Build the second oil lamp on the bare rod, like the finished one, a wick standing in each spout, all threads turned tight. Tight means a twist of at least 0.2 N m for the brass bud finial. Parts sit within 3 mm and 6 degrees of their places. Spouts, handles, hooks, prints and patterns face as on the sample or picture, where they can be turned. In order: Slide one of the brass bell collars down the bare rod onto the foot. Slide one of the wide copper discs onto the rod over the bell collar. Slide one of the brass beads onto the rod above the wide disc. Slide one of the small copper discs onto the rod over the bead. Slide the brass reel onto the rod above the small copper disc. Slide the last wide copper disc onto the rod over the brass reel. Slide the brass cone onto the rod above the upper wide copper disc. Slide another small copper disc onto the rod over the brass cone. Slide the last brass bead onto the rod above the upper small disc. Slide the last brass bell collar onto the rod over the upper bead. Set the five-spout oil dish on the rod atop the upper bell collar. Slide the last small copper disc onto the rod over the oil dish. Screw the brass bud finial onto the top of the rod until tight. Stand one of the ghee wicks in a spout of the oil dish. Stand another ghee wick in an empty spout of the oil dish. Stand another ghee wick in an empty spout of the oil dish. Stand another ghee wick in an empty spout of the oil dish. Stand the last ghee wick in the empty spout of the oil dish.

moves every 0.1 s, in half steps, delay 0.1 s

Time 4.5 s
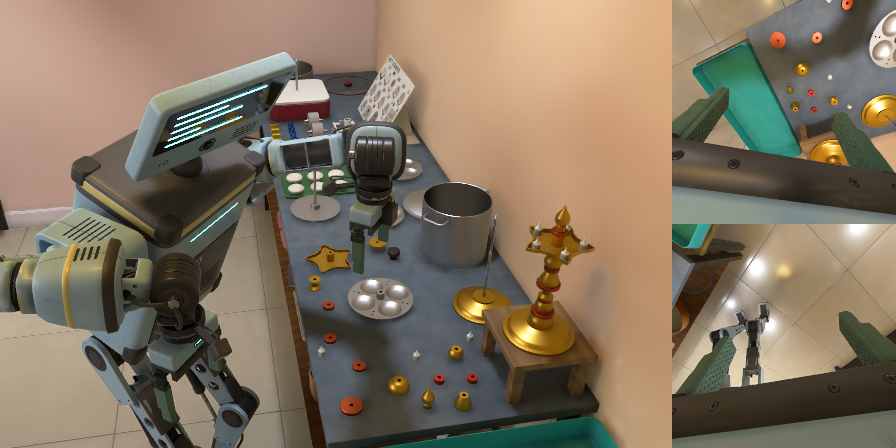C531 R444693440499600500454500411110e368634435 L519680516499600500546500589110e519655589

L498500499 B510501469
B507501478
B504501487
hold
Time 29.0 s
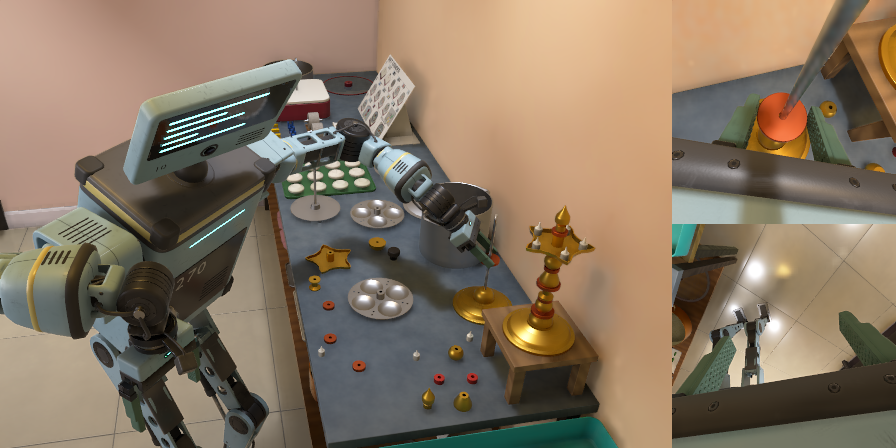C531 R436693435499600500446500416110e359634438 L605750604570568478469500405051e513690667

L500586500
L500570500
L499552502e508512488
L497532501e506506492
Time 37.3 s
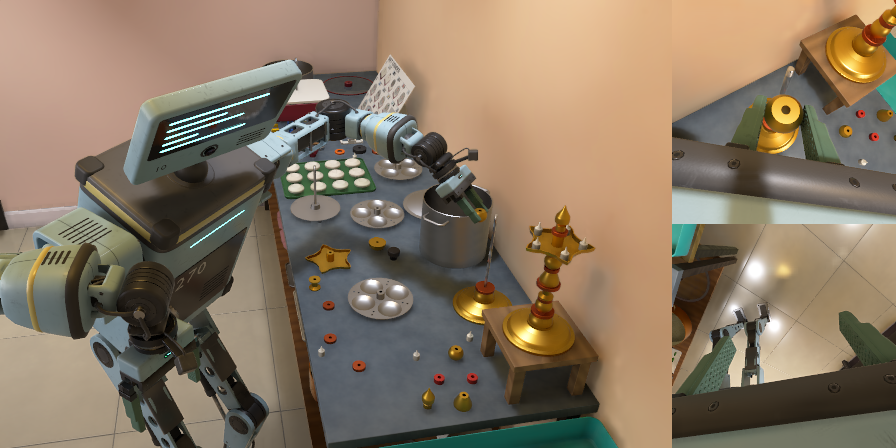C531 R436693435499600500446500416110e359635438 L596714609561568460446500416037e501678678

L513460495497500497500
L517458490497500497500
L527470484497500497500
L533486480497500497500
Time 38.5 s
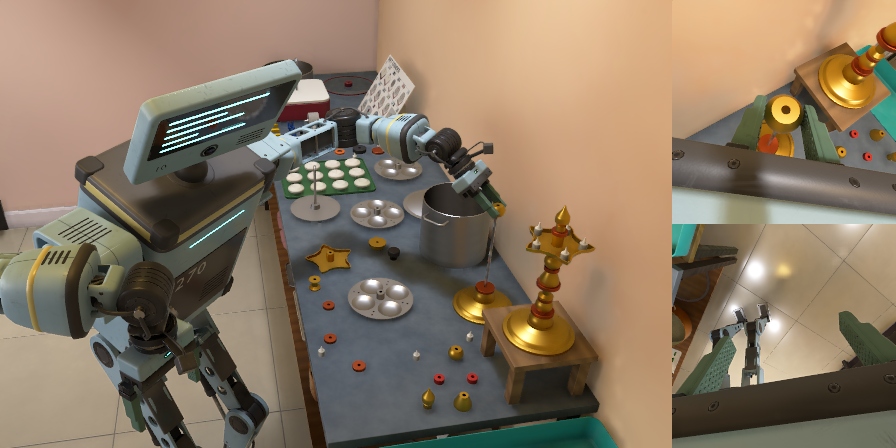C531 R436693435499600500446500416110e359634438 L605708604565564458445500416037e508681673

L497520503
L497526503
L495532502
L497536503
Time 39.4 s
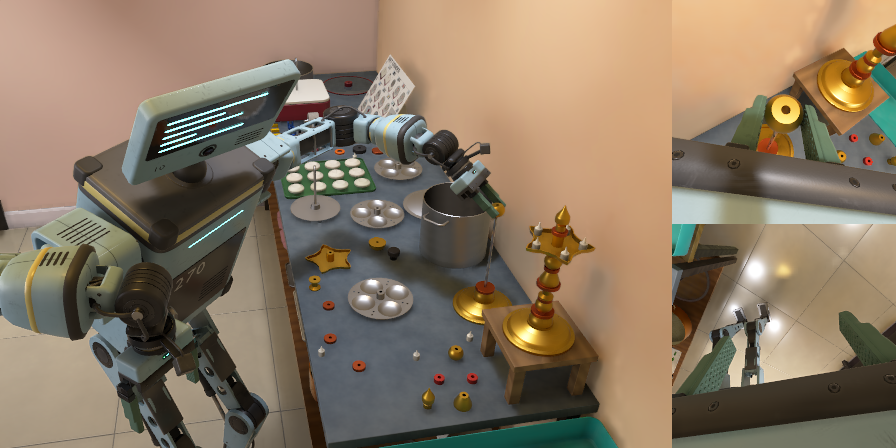C531 R435693435499600501446500416110e359635438 L605709604566562457445500416037e507681673

L499474502
L491464505
L473480516504498502500
L458498525504500506500
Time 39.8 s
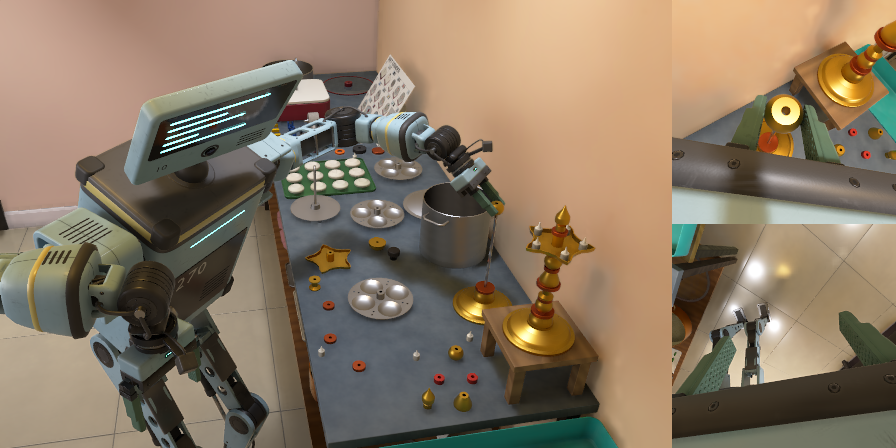C531 R436693435499600500446500416110e359635438 L603706604564565458445500416037e506680674

L462522522502500505500
L472540514503500503500
L486544507
L497536503
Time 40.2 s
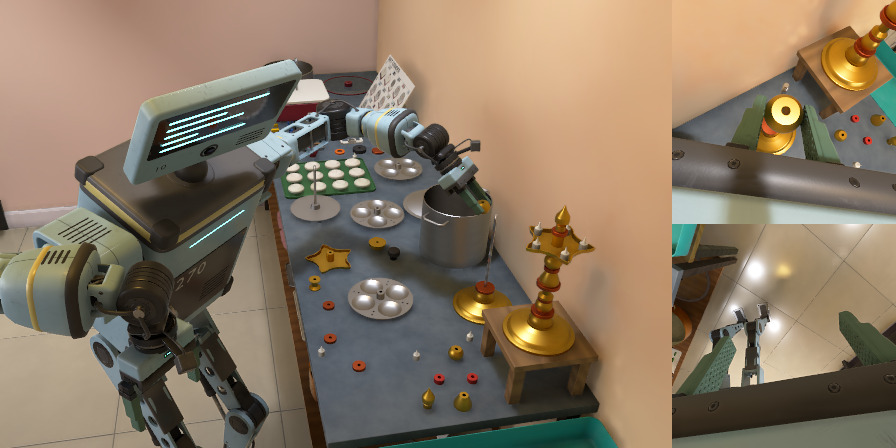C531 R436693435499600500446500416110e359635438 L596711609562568461446500416037e501677678

L500522500
hold
hold
L501486498
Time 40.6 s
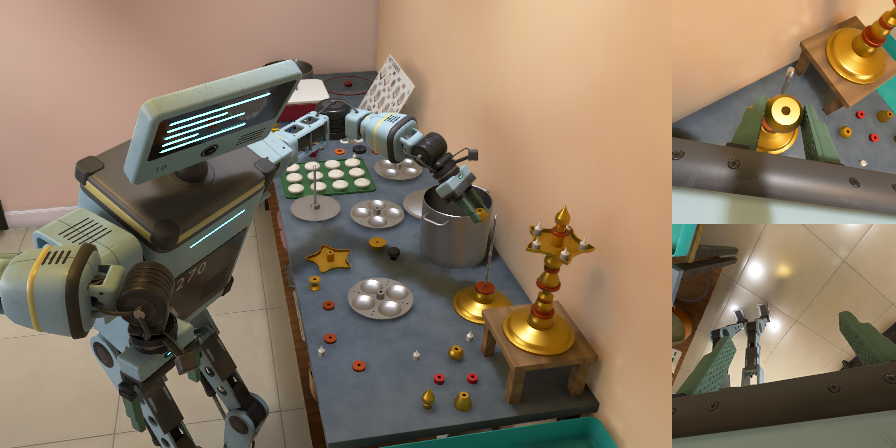C531 R436693435499600500446500416110e359634438 L596715609562568460446500416037e501677678

L506472496501500503500
L511462494
L517458490502500501500
L526470485
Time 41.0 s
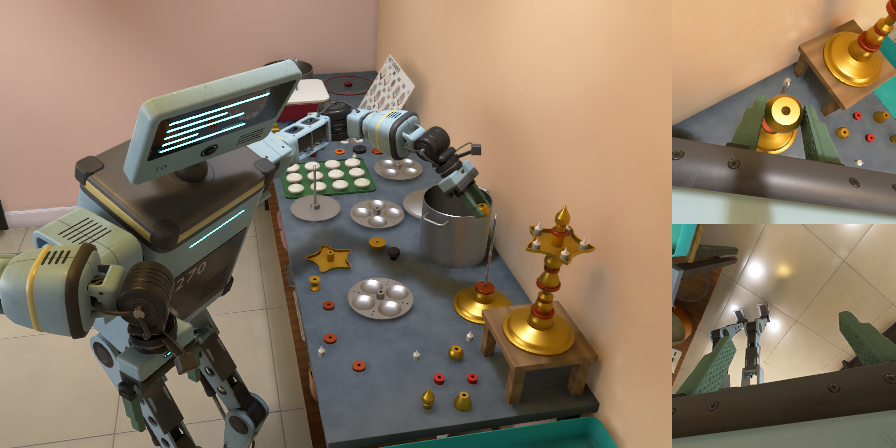C531 R436693435499600500446500416110e359634438 L597709608561569461446500416037e504679676

L531486479501500498500
L529498480499500497500
L522502486
L511504494
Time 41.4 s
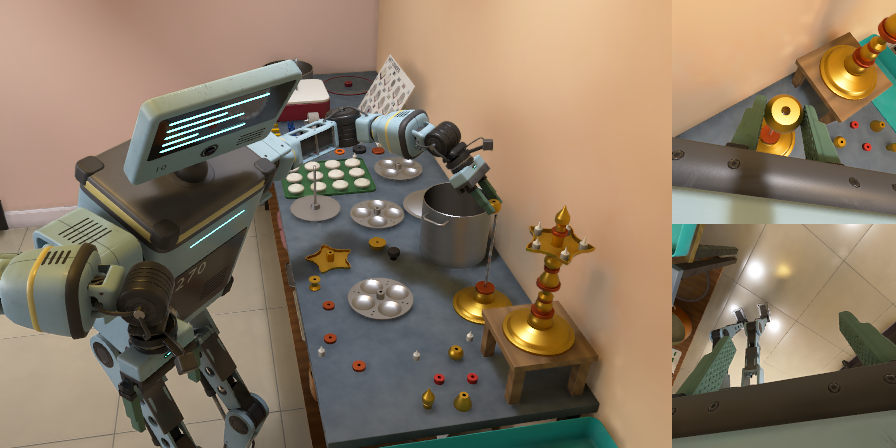C531 R436693435499600500446500416110e359634438 L604706604561569461445501416037e510682671

L503506499
L500510500
L500512500
L499512502
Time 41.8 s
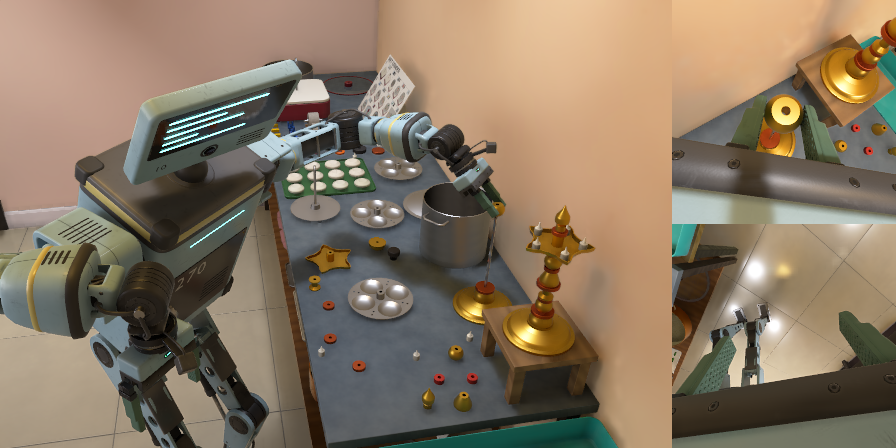C531 R436693435499600500446500416110e359634438 L605708603561569461446501416037e510682671

L497514501
L497512501
L497510501
L497510501
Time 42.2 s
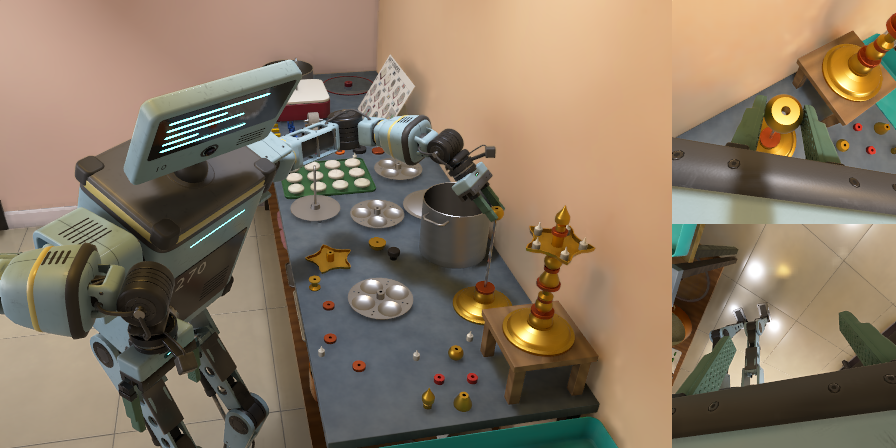C531 R436693435499600500446500416110e359634438 L604711604561569461446501416037e509682671

L497512501
L497508501
hold
hold
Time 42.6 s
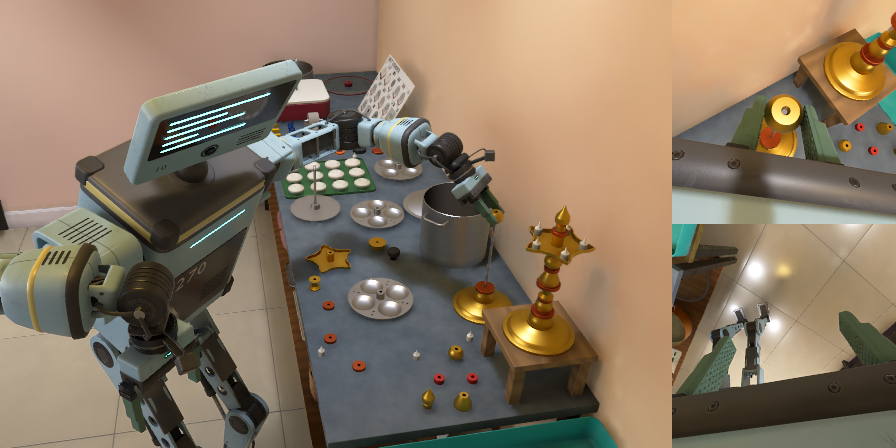C531 R436693435499600500446500416110e359634438 L604713603561569461446501416037e509682671

L498512499503500503500
L500526500505500509500
L501534498
L501536498503500503500
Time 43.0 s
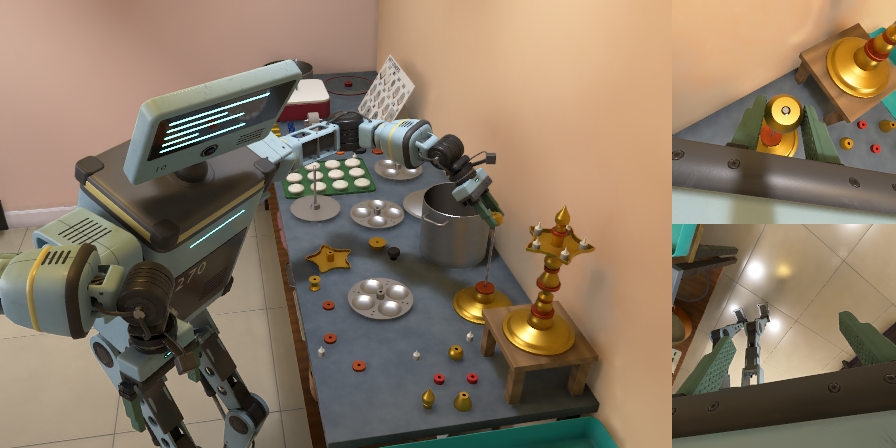C531 R436693435499600500446500416110e359635438 L605717603559572462446501416037e511684670

L500552500502500501500
L499570502
L497584501
L500590500
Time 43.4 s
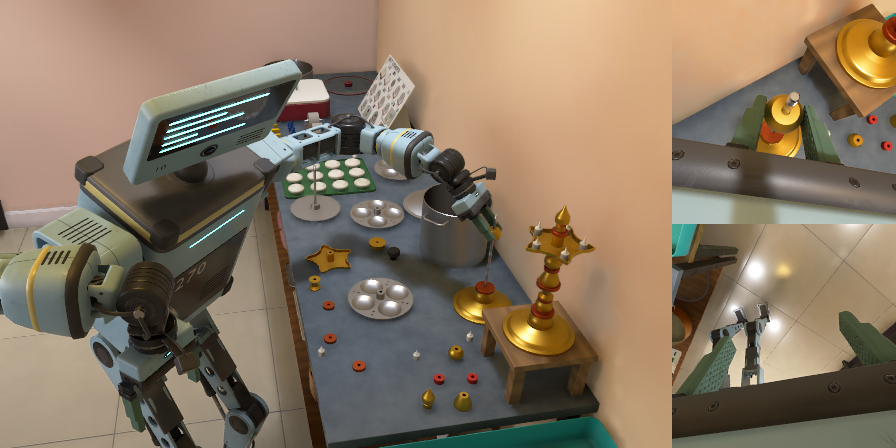C531 R436693435499600500446500416110e359635438 L605730603558572463446501416037e511686670

L500592500
L497592501e509518489
L497590501
L500580500
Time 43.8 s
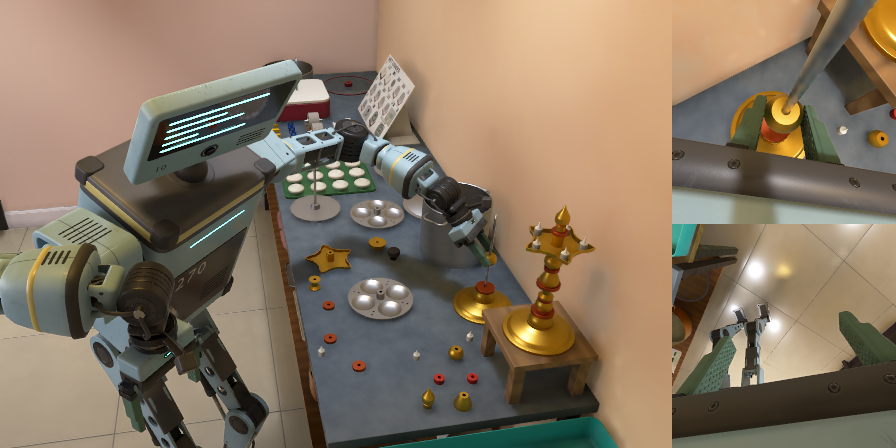C531 R436693435499600500446500416110e359635438 L605748603558573463446501416037e512690668

L499566502
L498548499
L498530499
L500518500
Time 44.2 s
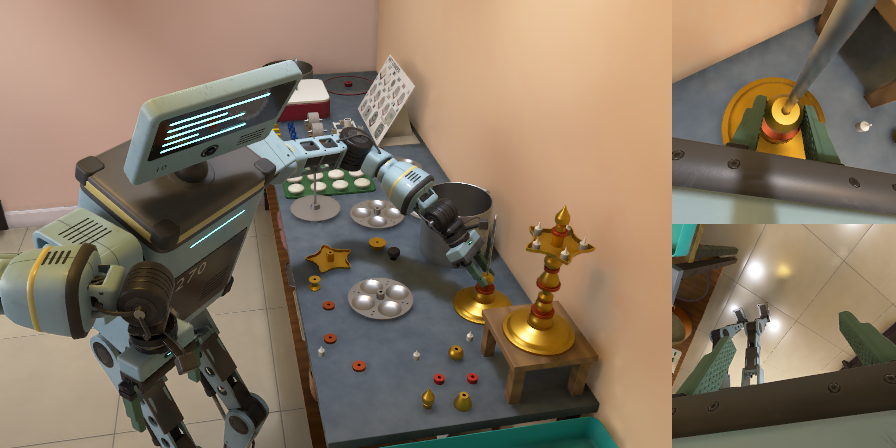C531 R436693435499600500446500416110e359635438 L605763603558572463446501416037e514695665

L500508500
hold
L497508501502502501500
hold
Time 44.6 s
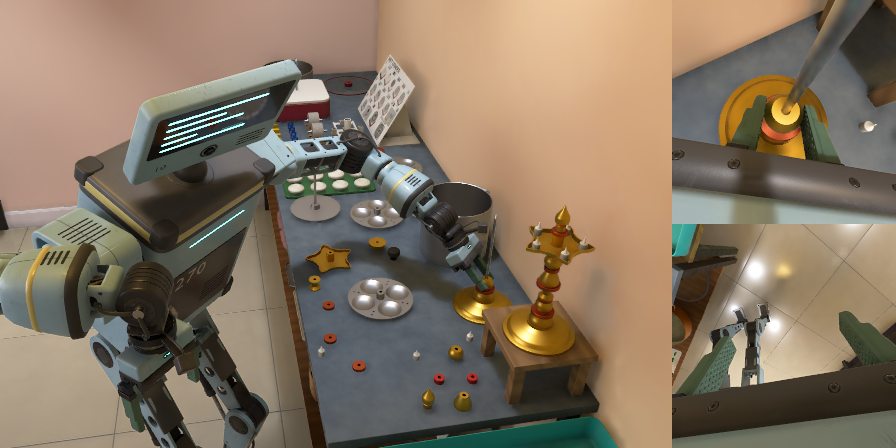C531 R436693435500600500446500416110e359635438 L605765603559572463446501416037e514696665

hold
L500500500500500500500
hold
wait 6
L500500500500500500516
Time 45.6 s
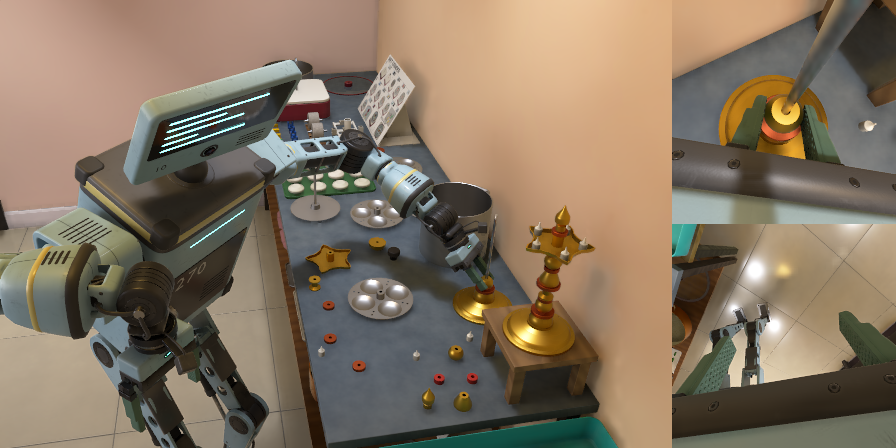C531 R436693435499600500446500416110e359635438 L605765603559572462445501416037e514696665

hold
hold
hold
hold
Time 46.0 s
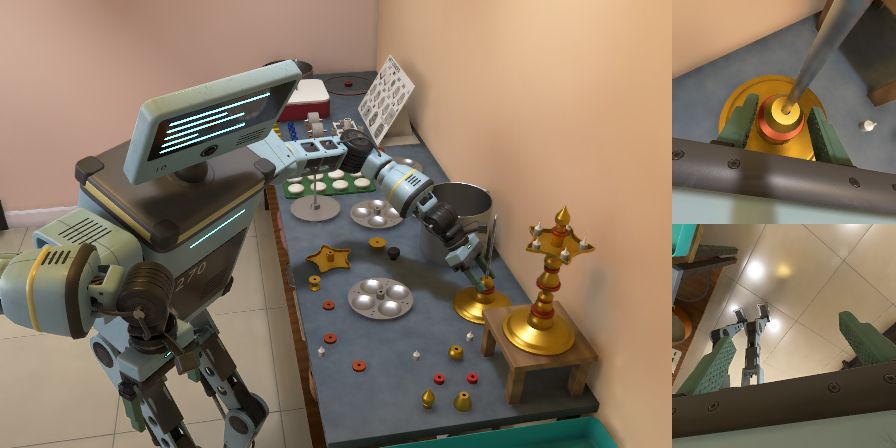C531 R436693435499600500446500416110e359635438 L605765603559572462445501416053e514696665

L491492505502500501500
L476480514
L460464522500502500497
L444454523499506502500
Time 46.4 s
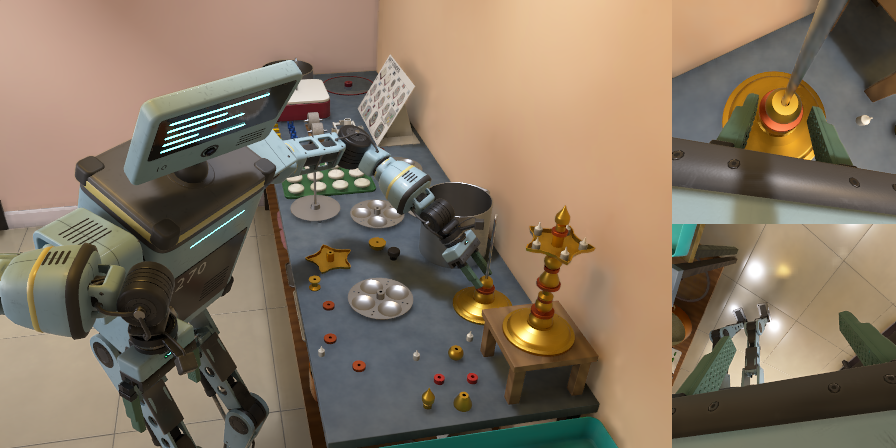C531 R436693435499600500446500416110e359635438 L601762605558572463445501416053e513693667

L428466505499516502500
L412490481500530500500
L403508463498540499500
L399518457497544501500
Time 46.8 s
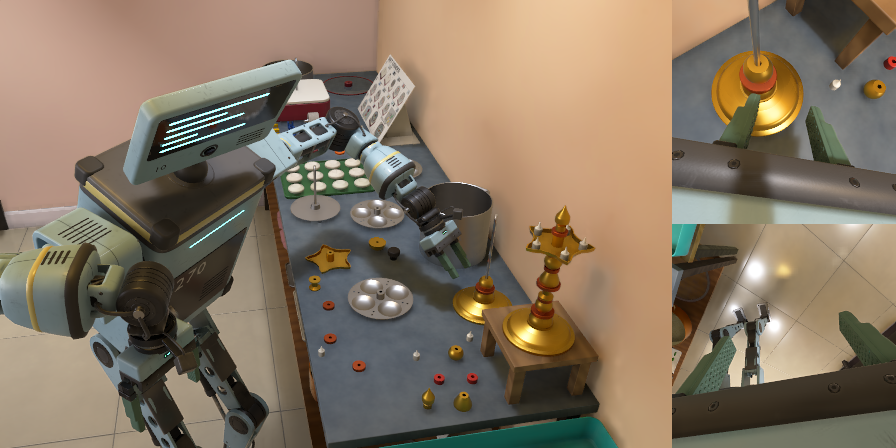C531 R436693435499600500446500416110e359635438 L581757603550572451429501429050e503682676

L397522456497544501500
L398522455497546501500
L398522455497546501500
L395520456498544499500
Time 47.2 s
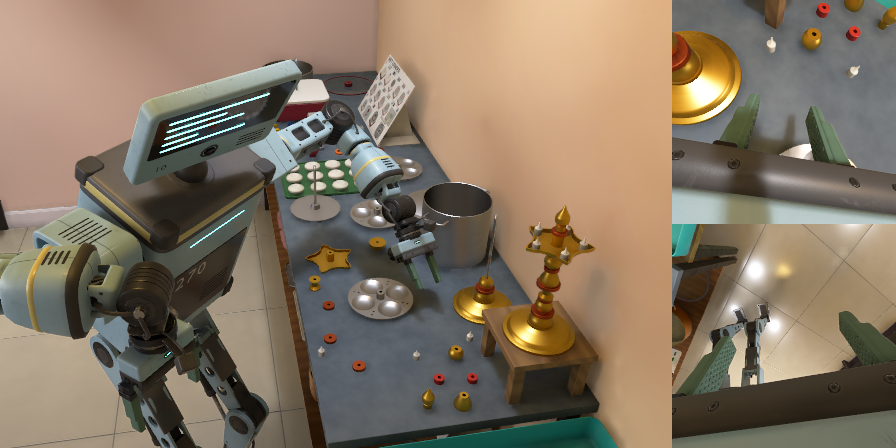C531 R436693435499600500446500416110e359635438 L558761594530571436410499457050e501680678

L394520457498544499500
L397520456498546499500
L397522456499546502500
L396522458499546502500
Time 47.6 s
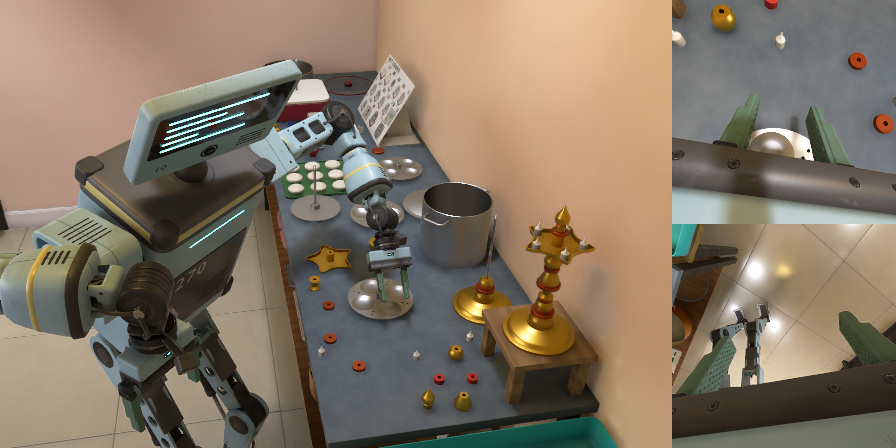C531 R436693435499600500446500416110e359635438 L535766584507570429401499490050e501681678

L395520460498546499500
L395520460498546499500
L396520463497544501500
L402520465497542501500
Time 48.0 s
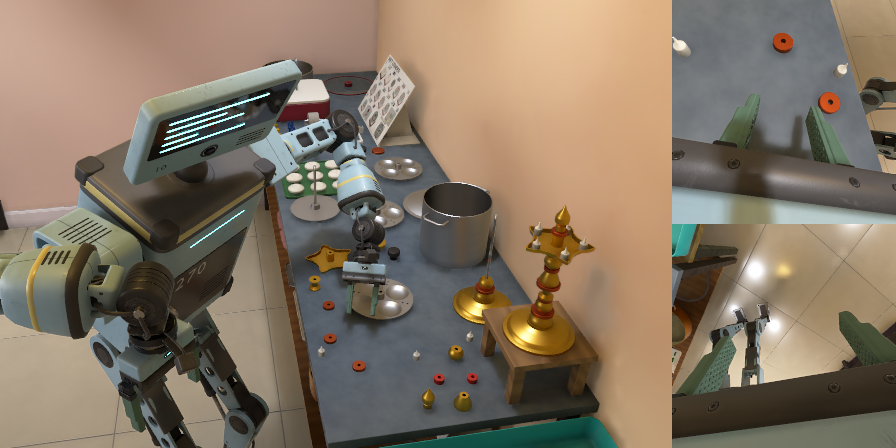C531 R436693435499600500446500416110e359635438 L512770576482569430403500524050e504688675

L421516471500534500500
L443510481500526500500
L467506490500514500500
L486502496
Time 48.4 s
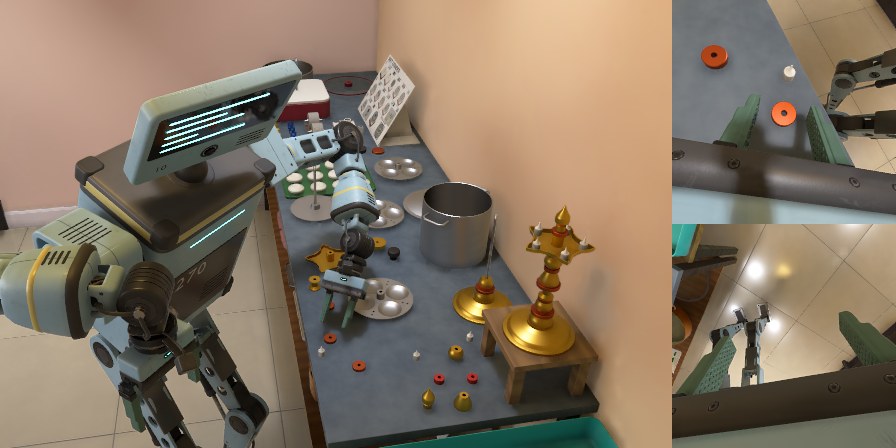C531 R436693435499600500446500416110e359635438 L499773572469569434410500543050e507693672

hold
L501500498499500502500
hold
L502500501
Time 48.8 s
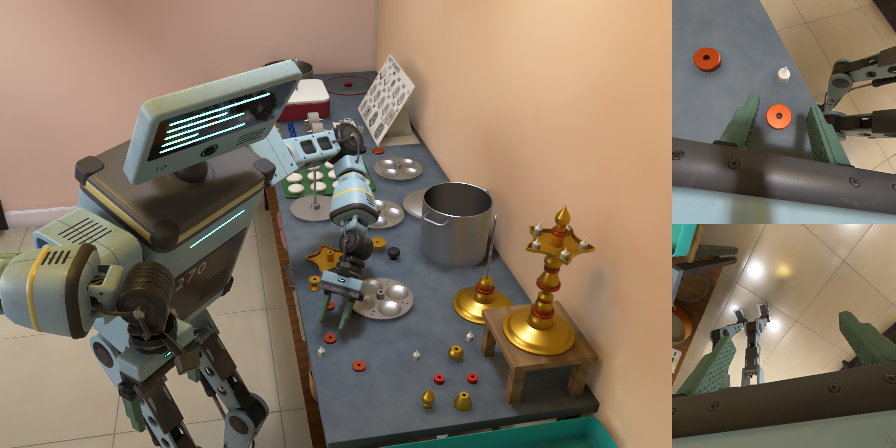C531 R436693435499600500446500416110e359635438 L498773571468568434410500543050e507694672

hold
hold
L498510495e508504492
L494526489
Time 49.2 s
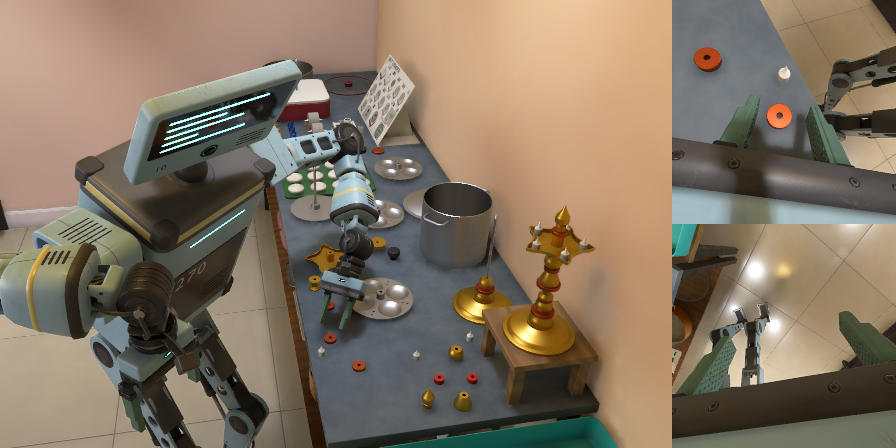C531 R436693435499600500446500416110e359635438 L498774571468568434410500543050e508694671

L494534489
L495538496
L496534498
L498524499
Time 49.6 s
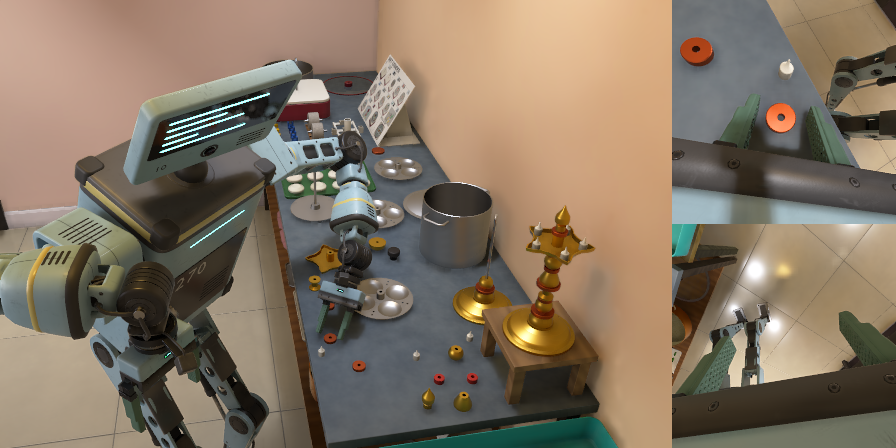C531 R436693435499600500446500416110e359635438 L497781569468568434410499543050e509699668

L500514500
L500506500501500498460
L500506500501500498460
L502506501500500500460
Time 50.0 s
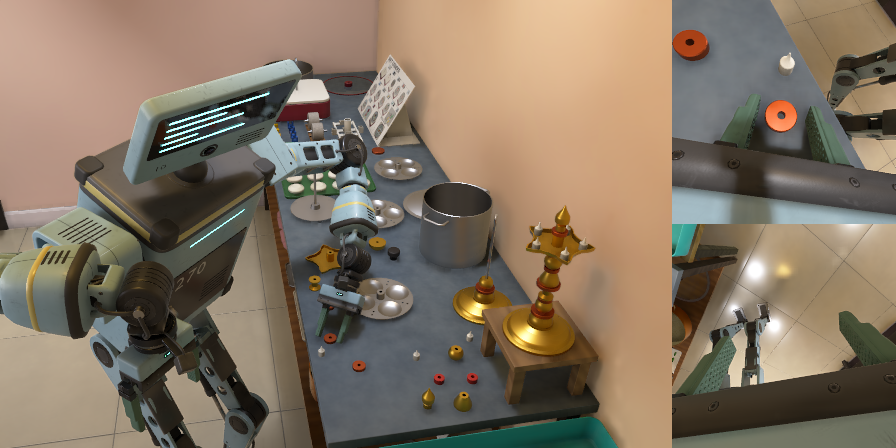C531 R436693435499600500446500416110e359634438 L496783570468568434410499543043e509700668

L508506497499500497465
hold
L503492499
L503470497
